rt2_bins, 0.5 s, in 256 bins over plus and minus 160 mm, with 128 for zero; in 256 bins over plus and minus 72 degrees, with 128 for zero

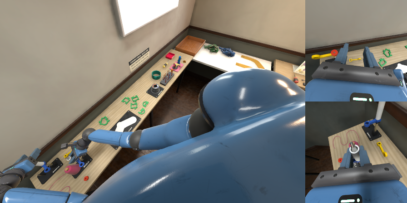R 422 356 156, -10 82 -57, 99 12 0, 23. L 505 459 290, 82 0 -57, 0 -100 -1, 47. Base. Camera 89 -40 895, 46 -31 -83, -56 -83 0

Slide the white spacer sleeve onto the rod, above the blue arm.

0 128 128 128 128 128 128 108 128 128 128 128 128 128 128 128 128 128
